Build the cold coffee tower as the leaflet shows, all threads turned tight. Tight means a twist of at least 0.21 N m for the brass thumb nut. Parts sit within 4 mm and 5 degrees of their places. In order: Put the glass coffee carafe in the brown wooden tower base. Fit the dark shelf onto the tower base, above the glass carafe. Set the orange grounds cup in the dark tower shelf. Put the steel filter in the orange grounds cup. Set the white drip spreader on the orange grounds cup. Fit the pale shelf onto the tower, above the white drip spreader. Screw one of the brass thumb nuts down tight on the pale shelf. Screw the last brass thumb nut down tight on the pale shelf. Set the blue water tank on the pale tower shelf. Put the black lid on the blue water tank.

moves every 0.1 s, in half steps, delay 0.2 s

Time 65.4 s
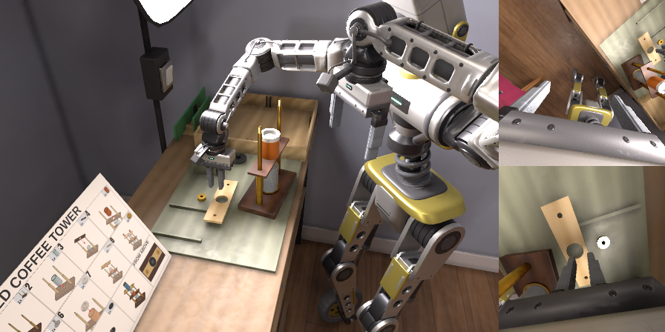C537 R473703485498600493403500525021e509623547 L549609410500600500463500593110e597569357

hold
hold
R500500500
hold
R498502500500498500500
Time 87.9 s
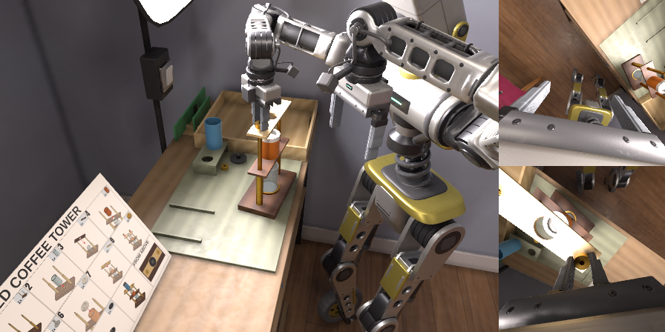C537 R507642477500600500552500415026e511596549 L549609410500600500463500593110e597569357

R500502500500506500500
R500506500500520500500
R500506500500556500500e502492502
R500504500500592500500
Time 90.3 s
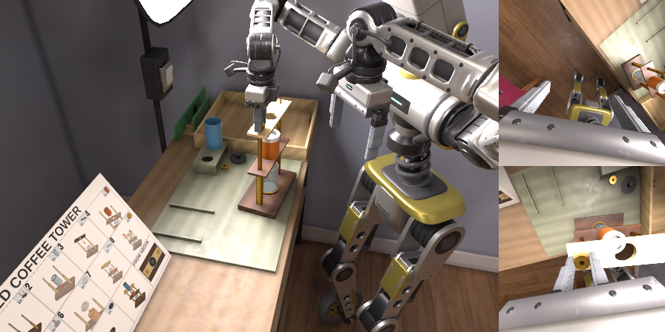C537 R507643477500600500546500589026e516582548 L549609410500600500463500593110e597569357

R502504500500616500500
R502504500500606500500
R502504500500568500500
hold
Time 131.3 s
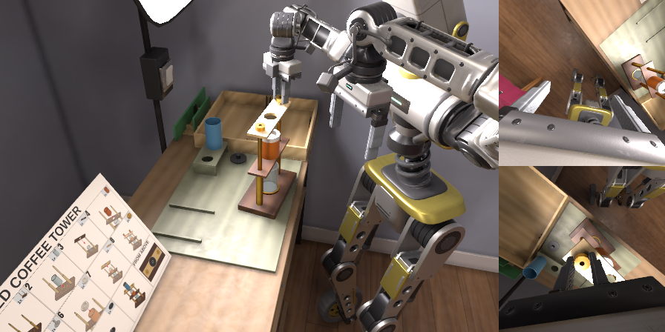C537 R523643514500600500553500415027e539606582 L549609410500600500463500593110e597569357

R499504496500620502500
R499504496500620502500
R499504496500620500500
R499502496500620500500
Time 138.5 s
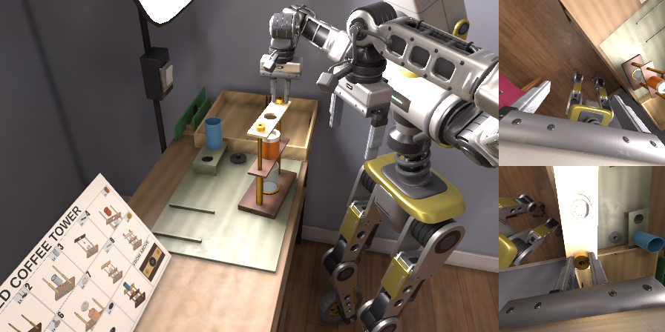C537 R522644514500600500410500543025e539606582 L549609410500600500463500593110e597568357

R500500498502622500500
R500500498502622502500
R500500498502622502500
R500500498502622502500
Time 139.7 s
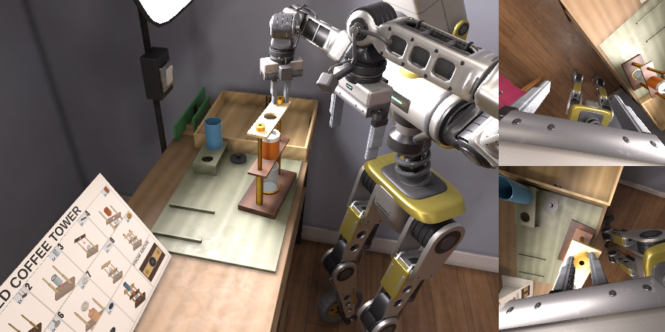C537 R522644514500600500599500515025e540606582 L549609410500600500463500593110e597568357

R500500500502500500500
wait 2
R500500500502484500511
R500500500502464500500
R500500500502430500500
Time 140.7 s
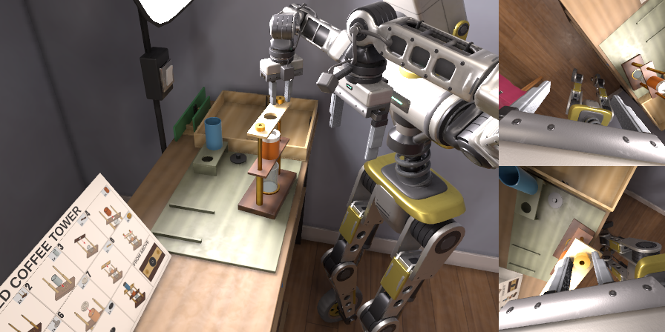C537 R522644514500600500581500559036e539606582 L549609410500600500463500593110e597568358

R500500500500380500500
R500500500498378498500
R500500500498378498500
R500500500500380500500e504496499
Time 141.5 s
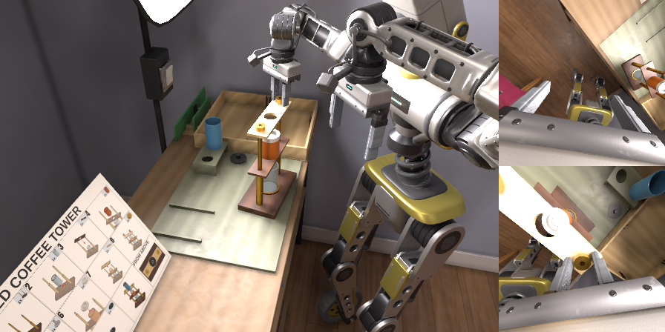C537 R522644514500600500425500567036e539606582 L549609409500600500463500593110e597568358

R500500500498380498500
R500500500498380500500
R500500500500378500500
R500500500500378500500e502496500
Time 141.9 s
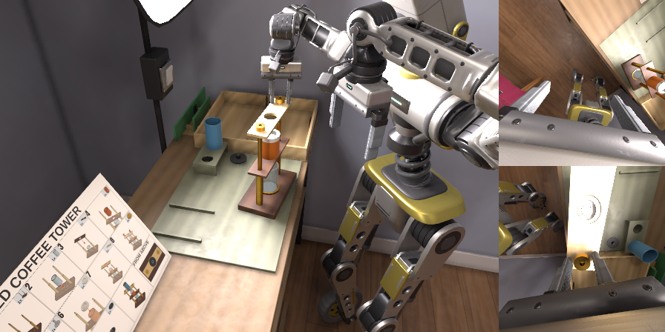C537 R522644514500600500400500494036e539606582 L549609409500600500463500593110e597568358

R500500500500380498500
R500500500500380498500
R500500500500378498500
R498500500498378500500
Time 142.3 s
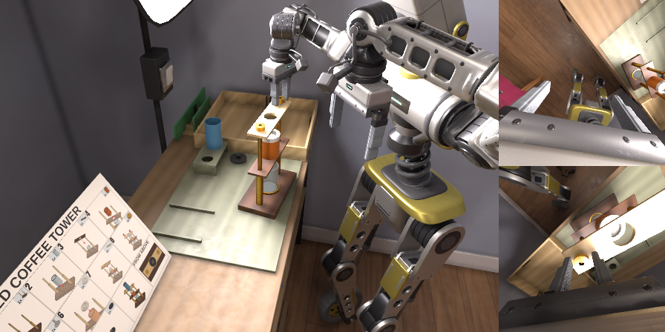C537 R522644514500600500451500413036e539606582 L549609410500600500463500593110e597568358

R500500500498380500500
R500500500500380500500
R500500500500386500500
R500500500500428500500
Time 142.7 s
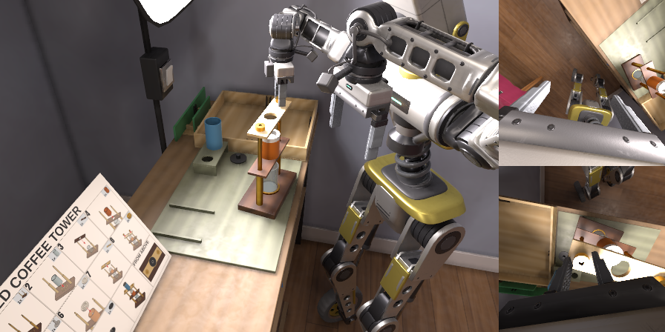C537 R522644514500600500537500407036e539607582 L549609410500600500463500593110e597568358

R500500500500474500500
hold
hold
R500500500500514500464
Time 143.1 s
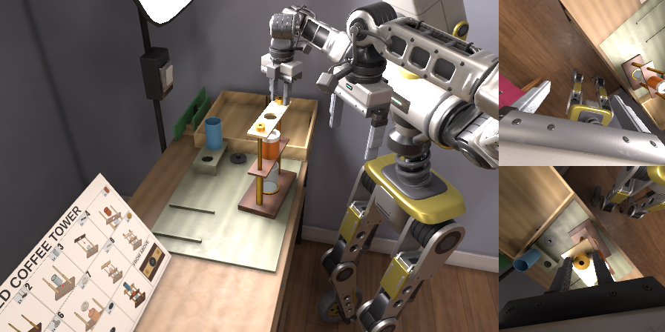C537 R522644514500600500573500432036e539607582 L549609410500600500463500593110e597568358

R500500500500536500500
R502500500500570500500
R502500500500602500500
R502500500500618500500
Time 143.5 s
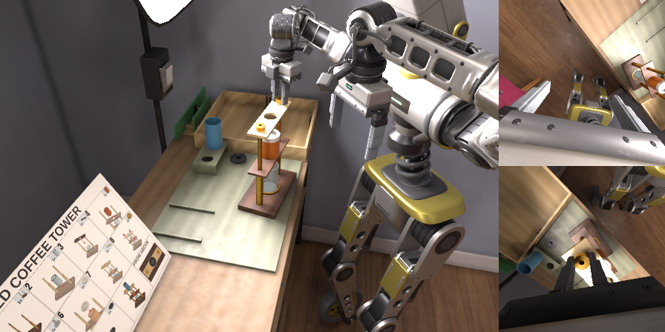C537 R522644514500600500564500423025e539607582 L549609410500600500463500593110e597568358

R502500500502622500500
R502500500502622500500
R502500498500620500500
R502500498500620500500
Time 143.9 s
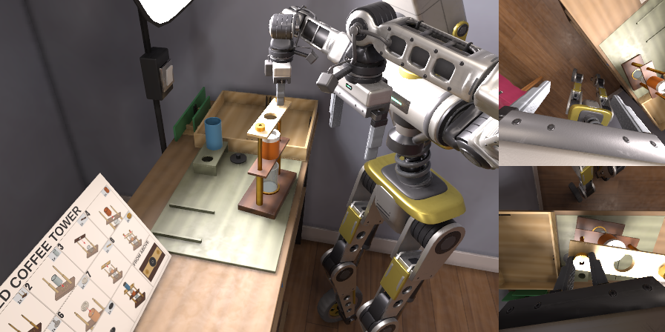C537 R522644514500600500477500403025e539607582 L549609410500600500463500593110e597568358

R502500498502622500500
R502500498502622500500
R500500498500622500500e504496499
R500500498500620502500
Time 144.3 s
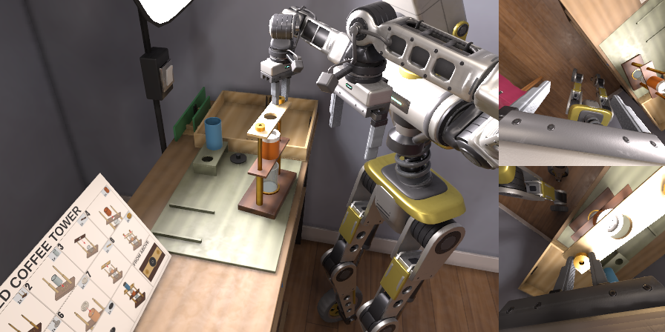C537 R522644514500600500415500447025e539608582 L549609410500600500463500593110e597568358

R500500498500620502500
R500500498500622502500
R500500498500622502500
R500500498500622502500
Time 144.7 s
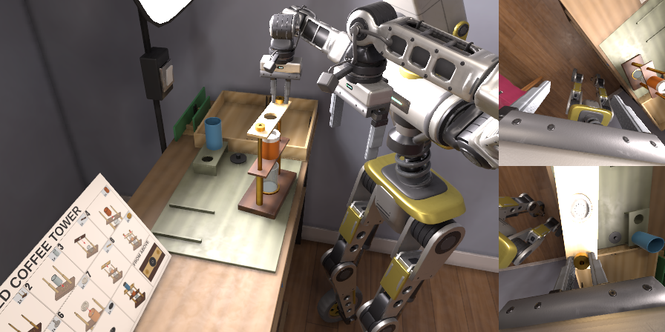C537 R522644514500600500410500543025e539607582 L549609410500600500463500593110e597568358

R498500498502622502500
R498500498502622502500
R498500498502620502500e502492500
R498500498502620502500
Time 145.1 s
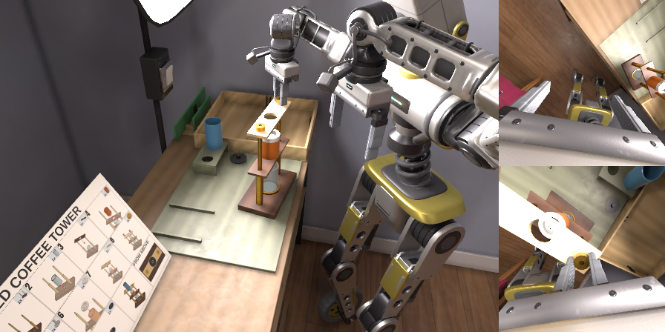C537 R522644514500600500477500597025e539607582 L549609410500600500463500593110e597568358

R498500498502622502500
R498500500502622500500
R498500500502622500500
R498500500502622500500
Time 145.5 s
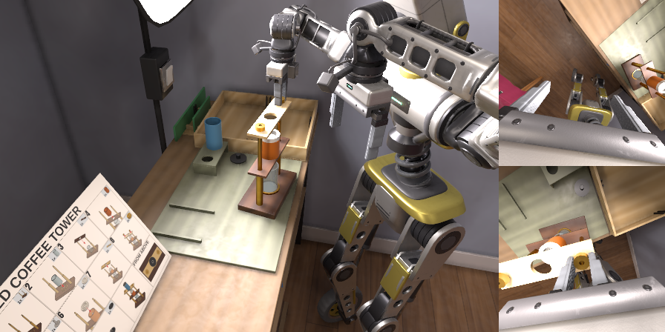C537 R522644514500600500561500579025e539607582 L549609410500600500463500593110e597568358

R498500500502612500500
R500500500502572500500
hold
hold
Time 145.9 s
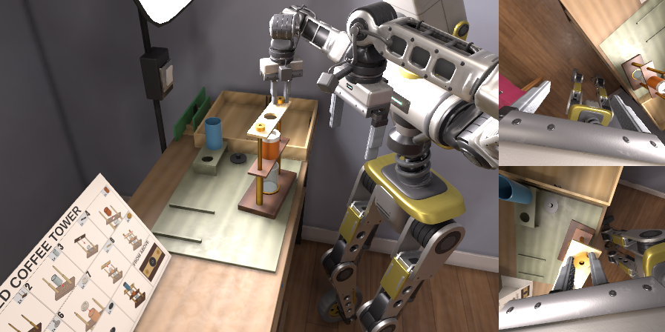C537 R522644514500600500600500508025e539607582 L549609410500600500463500593110e597568358

R500500500500500500500
hold
R500500500500498500511
R500500500500484500500
R500500500500466500500
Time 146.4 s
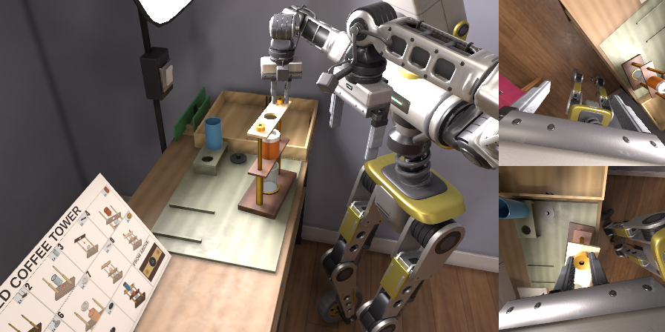C537 R522644514500600500600500503027e539607582 L549609410500600500463500593110e597568358

R500500500500430500500
R500500500500398500500
R500500500500382500500
R500500500500380500500
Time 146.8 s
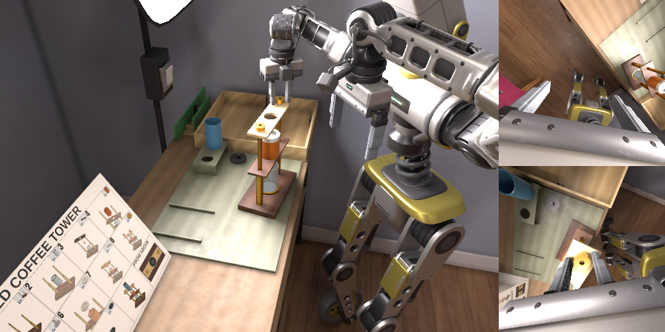C537 R522644514500600500587500550036e539607582 L549609410500600500463500593110e597568358

R500500500500380498500e504494499
R500500500500378498500
R500500500498378500500
R500502500500378500500
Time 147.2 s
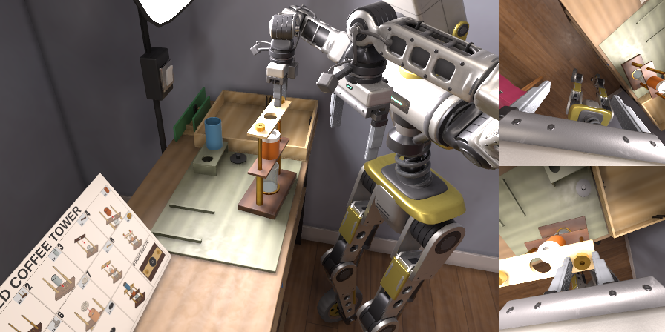C537 R522644514500600500527499596036e539607581 L549609410500600500463500593110e597568358

R500500500500380500500
R500500500500380498500
R500500500500380498500
R500500500498378500500
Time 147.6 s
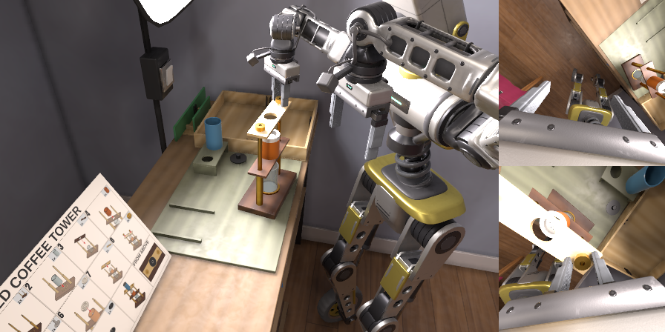C537 R522644514500600501433500574036e539607581 L549609409500600500463500593110e597568358

R500500500498378500500
R500500500500380498500
R500500500500380498500
R500500500500378500500e504496501
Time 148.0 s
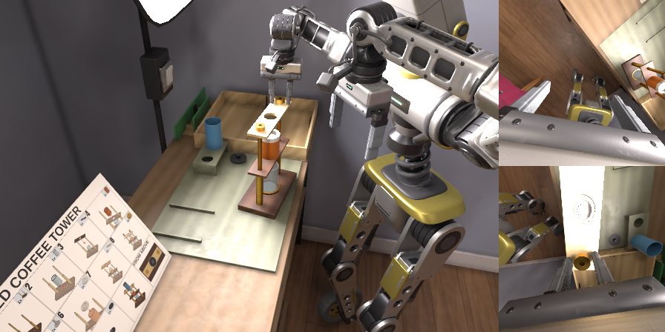C537 R522644514500600500400500495036e539607581 L549609410500600500463500593110e597568358

R500500500500378500500
R500500500500378500500
R500500500500380498500
R500500500500380498500
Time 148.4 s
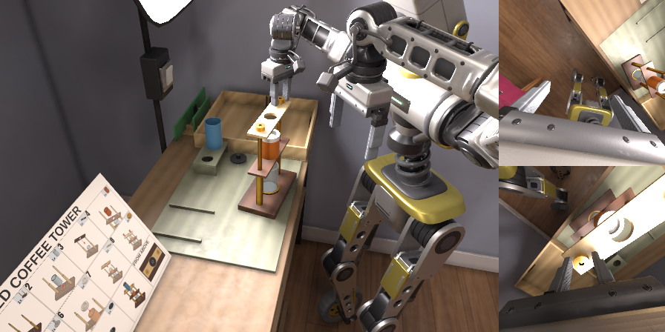C537 R522644514500600500442500419036e539607581 L549609410500600500463500593110e597568358

R500500500500378498500
R500500500500378500500
R500500500498380500500
R500500500500388498500
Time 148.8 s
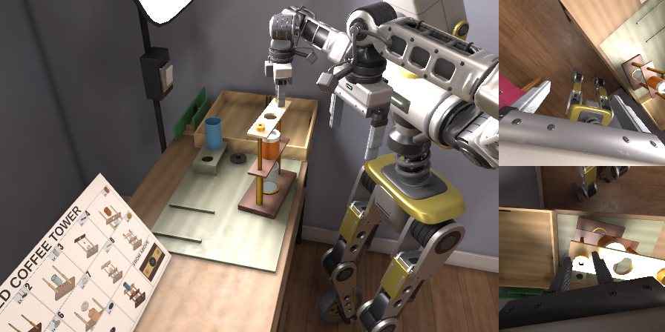C537 R522644514500600500516500401036e538607581 L549609410500600500463500593110e597568358

R500500500500428498500
R500500500500472500500
hold
hold
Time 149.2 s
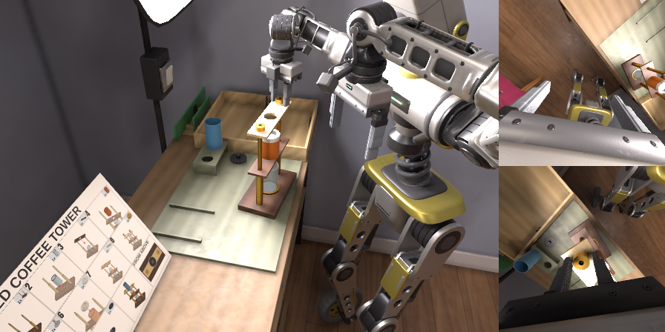C537 R522644514500600500573500432036e538608581 L549609409500600500463500593110e597568358

R500500500500516500464
R500500500500536500500
R500500500500570500500
R500500500500602500500
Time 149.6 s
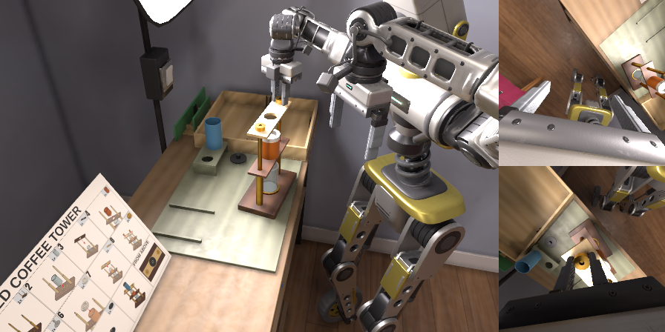C537 R522644514500600500564500423025e539608581 L549609410500600500463500593110e597568358

R500500500500618500500
R500500500500622500500
R500500500502622502500
R500500498502620502500
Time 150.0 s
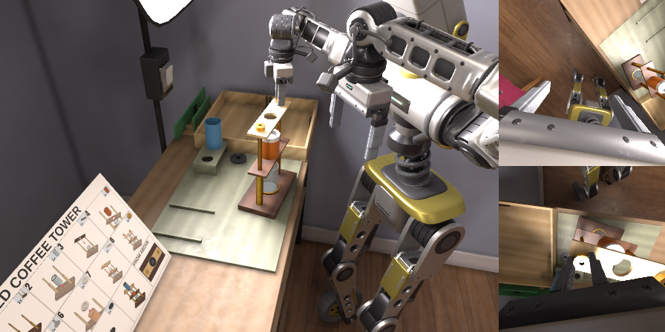C537 R522644514500600500489500401025e539608582 L549609410500600500463500593110e597568358

R500500498502620500500
R500500498500622500500
R500500498500622500500
R500500498500620500500
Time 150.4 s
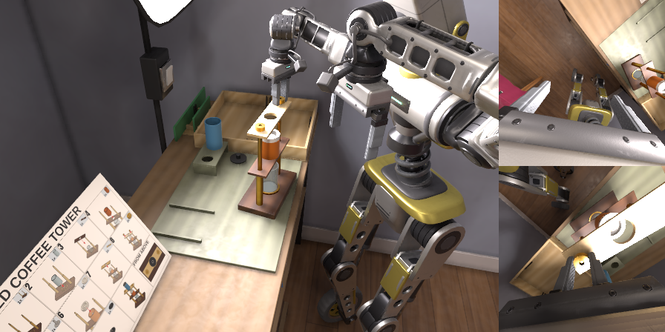C537 R522644514500600500415500447025e539608582 L549609410500600500463500593110e597568358

R500500498500620500500e502496500
R500500498502622502500
R500500498502622502500
R500500498500622502500
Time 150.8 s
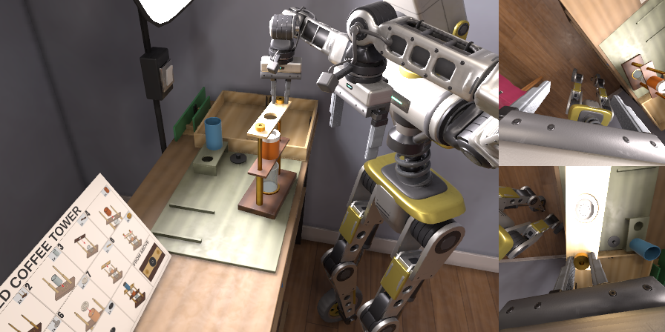C537 R522644514500600500402500521025e539608582 L549609410500600500463500593110e597568358

R500500498500622502500
R500500498502620502500
R498500498502620502500
R498500498502622502500
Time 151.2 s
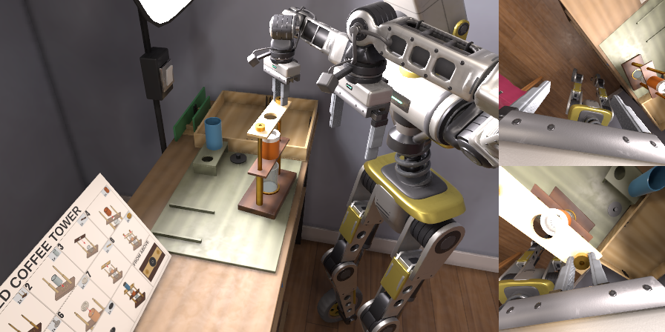C537 R522644514500600500466500594025e539608582 L549609410500600500463500593110e597568357

R498500498502622502500
R498500500502622502500e502494498
R500500500502622500500
R500500500502622500500
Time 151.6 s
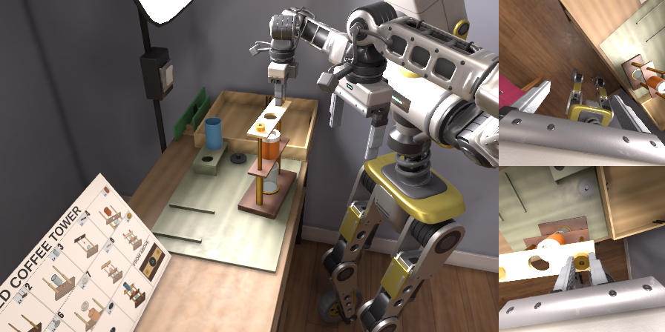C537 R522644514500600500552500585025e539608582 L549609410500600500463500593110e597568357

R500500500502620500500
R500500500502612500500
R500500500502572500500
R500500500500528500500
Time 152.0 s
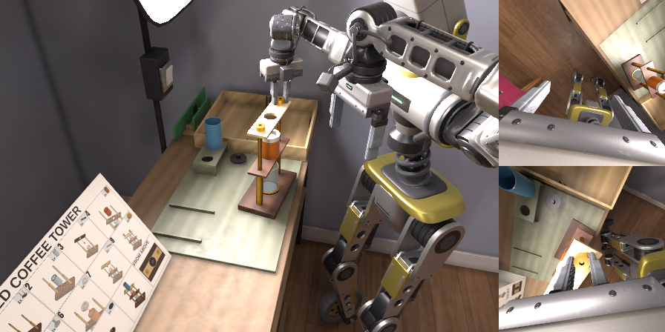C537 R522644514500600500599500515025e539608582 L549609410500600500463500593110e597568357

hold
hold
R500500500500492500511
R500500500500480500500
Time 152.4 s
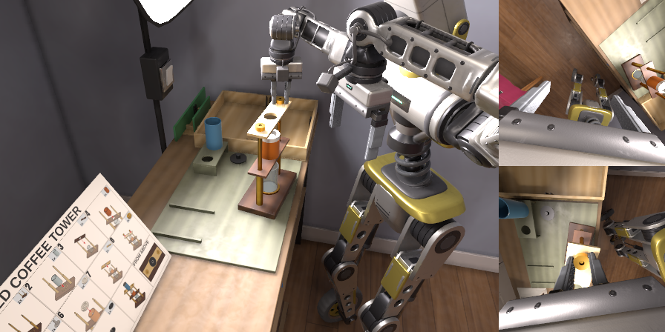C537 R522644514500600500600500503025e539608582 L549609410500600500463500593110e597568357

R500500500500444500500
R500500500500406500500
R500500500500388500500
R500500500500386500500
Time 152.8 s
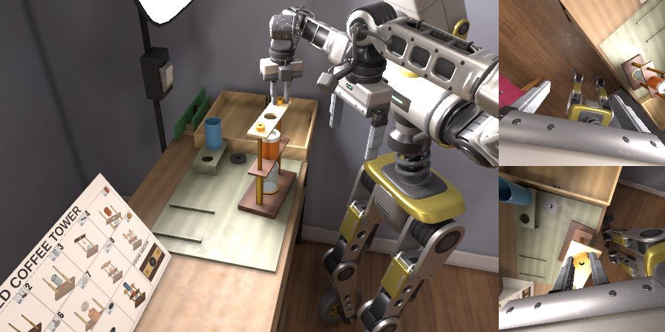C537 R522645514500600500591500542036e539608582 L549609410500600500463500593110e597568357

R500500500500386498500
R500500500500386498500
R500500500500386500500
R500500500498386500500
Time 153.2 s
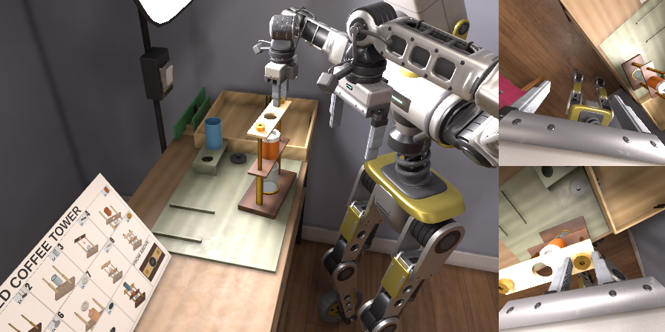C537 R522645514501600500530499596036e538608581 L549609410500600500463500593110e597568357

R500500500500384500500
R500500500500384500500
R500500500500386500500
R500500500500386498500
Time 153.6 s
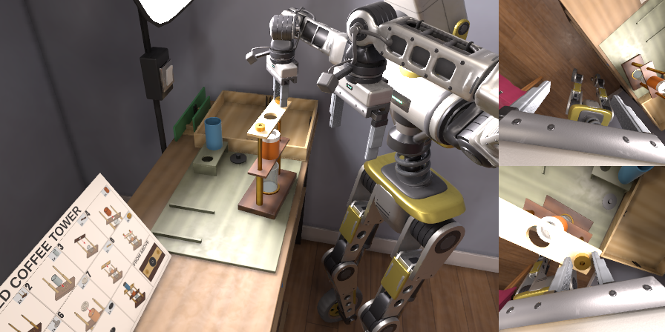C537 R522644514500600501448499585036e538609581 L549609410500600500463500593110e597568357

R500500500500386498500
R500500500500386498500e506496501
R500500500498386500500
R500500500498386500500
